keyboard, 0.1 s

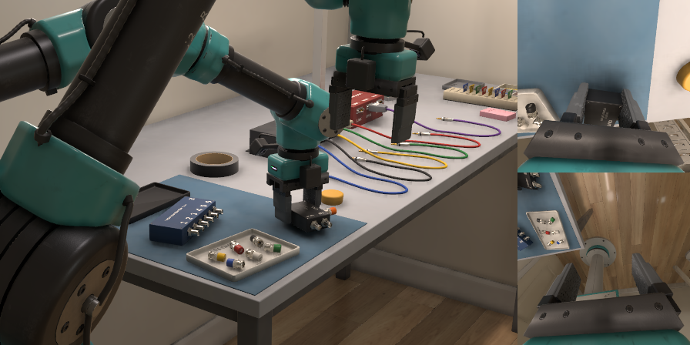R 153 306 1089, -3 100 -1, 80 2 -59, 82. L 73 541 1371, 1 100 0, 86 -1 52, 48. Camera 563, 0 33 95, 100 -1 0

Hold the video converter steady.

R> d1 f6 w16 k1 e7 j2 x40 L> d2 r10 e3 l3 x10
